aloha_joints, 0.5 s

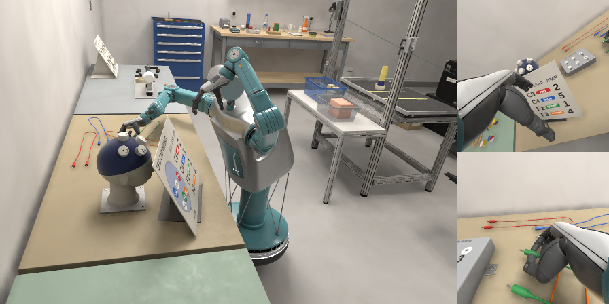R joints 113 70 -88 128 40 -60 125, 647 -236 29, 42 56 -72, 80 -60 0, 1, tips 18 35 106, 18 57 108, 6 44 65. L joints 167 45 -69 108 111 -115 70, 428 194 327, 0 0 -100, -100 0 0, 96, tips 15 12 123, 21 -106 124, 4 -106 125. Torso joints 33. Base. Camera 1028 1351 793, -47 -76 -45, -87 49 8
[2.912, 0.778, -1.208, 1.888, 1.934, -2.010, 1.224, 1.00, 0.015, 0.012, 0.123, 0.021, -0.106, 0.124, 0.004, -0.106, 0.125, 1.967, 1.216, -1.537, 2.240, 0.697, -1.052, 2.173, 0.01, 0.018, 0.035, 0.106, 0.018, 0.057, 0.108, 0.006, 0.044, 0.065, 0.033, 0.000, 0.000, 0.000]

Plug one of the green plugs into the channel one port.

[2.912, 0.778, -1.208, 1.888, 1.934, -2.010, 1.224, 1.00, 0.015, 0.012, 0.123, 0.021, -0.106, 0.124, 0.004, -0.106, 0.125, 1.994, 1.214, -1.514, 2.240, 0.748, -1.075, 2.146, 0.00, 0.018, 0.037, 0.104, 0.019, 0.052, 0.105, 0.006, 0.044, 0.064, 0.033, 0.000, 0.000, 0.000]
